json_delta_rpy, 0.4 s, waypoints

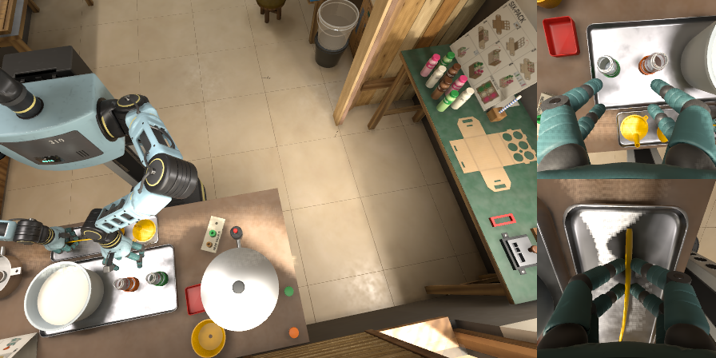R 269 -224 19, 0 0 -100, -100 -2 0, 2, tips 18 -7 130, 19 12 130, -19 11 130, -19 -8 129. L 417 78 197, 35 -5 -93, -9 -100 2, 57, tips 19 37 131, 19 -37 131, -19 -37 131, -19 37 131. Base. Camera 593 510 1192, -35 7 -93, 19 98 0

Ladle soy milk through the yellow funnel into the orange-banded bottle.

{"right": {"position": {"x": 0.5, "y": 1.0, "z": 2.2}, "rotation": {"roll": 0.1, "pitch": 0.0, "yaw": -0.1}, "grip": 0.00, "thumb": {"thumb_x": 0.0, "thumb_y": 7.9, "thumb_z": -3.1}, "index": {"index_x": 0.0, "index_y": -13.4, "index_z": -5.4}, "middle": {"middle_x": 0.0, "middle_y": -11.8, "middle_z": -5.2}, "ring": {"ring_x": 0.0, "ring_y": 11.0, "ring_z": -4.8}}, "left": {"position": {"x": -37.4, "y": 36.2, "z": -24.9}, "rotation": {"roll": -2.5, "pitch": -19.2, "yaw": -38.2}, "grip": 0.52, "thumb": {"thumb_x": 0.0, "thumb_y": 0.5, "thumb_z": -0.2}, "index": {"index_x": 0.0, "index_y": -1.0, "index_z": -0.1}, "middle": {"middle_x": 0.0, "middle_y": -1.0, "middle_z": -0.1}, "ring": {"ring_x": 0.0, "ring_y": 0.5, "ring_z": -0.1}}, "base": {"forward": 0.0, "left": 0.2, "turn_left": 0.0}}
